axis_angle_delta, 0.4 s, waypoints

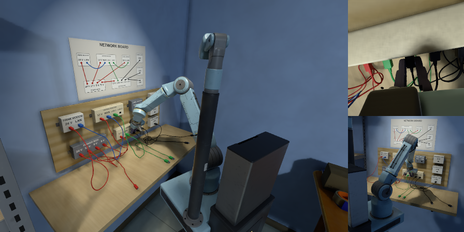R 588 214 974, 39 16 -91, 37 -93 0, 17. Base. Camera -395 556 1496, 76 -54 -36, -56 -83 6

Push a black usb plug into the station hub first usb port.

position: 1.2 0.5 0.0; rotation: 0.46 -0.85 0.25 0.3; gripper: 0.0
base: 0.0 0.0 0.0
